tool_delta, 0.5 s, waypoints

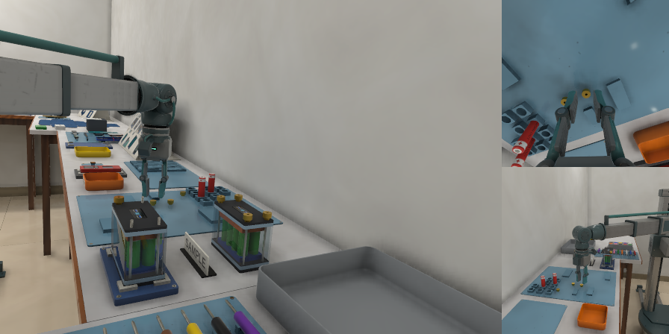R -220 244 833, 0 100 0, -100 0 -6, 26. Base. Camera 1086, 2 19 98, 100 -9 0

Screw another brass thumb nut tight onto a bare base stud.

R496501523 B500500500
